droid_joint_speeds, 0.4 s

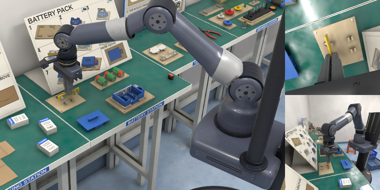R joints -21 61 46 0 72 -54, 636 221 59, 0 -1 -100, 97 -26 0, 2. Torso joints 455. Camera -287 1306 1081, 40 -70 -59, -85 -53 6

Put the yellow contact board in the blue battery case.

[0.02, -0.24, 0.27, 0.00, -0.02, 1.16, 1.00, 0.000]
